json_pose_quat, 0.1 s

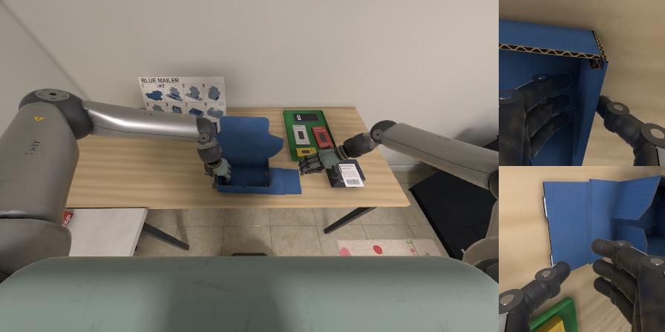R 521 -249 75, 0 67 -74, -2 74 67, 22, tips 0 -21 145, 23 19 146, 0 19 147, -23 19 147. L 509 133 48, 17 1 -99, 1 100 1, 22, tips 0 21 145, 23 -19 146, 0 -19 147, -23 -19 146. Base. Head 0 56. Camera 127 -2 698, 56 0 -83, 0 -100 0
{"right": {"position": [0.521, -0.249, 0.075], "rotation": [0.003, -0.011, 0.934, 0.358], "gripper": 0.022, "thumb": [0.000, -0.021, 0.145], "index": [0.023, 0.019, 0.146], "middle": [0.000, 0.019, 0.147], "ring": [-0.023, 0.019, 0.147]}, "left": {"position": [0.509, 0.133, 0.048], "rotation": [0.084, 0.005, 0.996, 0.007], "gripper": 0.022, "thumb": [0.000, 0.021, 0.145], "index": [0.023, -0.019, 0.146], "middle": [0.000, -0.019, 0.147], "ring": [-0.023, -0.019, 0.146]}, "base": [0.000, 0.000, 0.000], "head": [-0.002, 0.977]}

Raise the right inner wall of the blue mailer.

{"left": {"position": [0.509, 0.135, 0.048], "index": [0.023, -0.020, 0.146], "middle": [0.000, -0.019, 0.146]}}
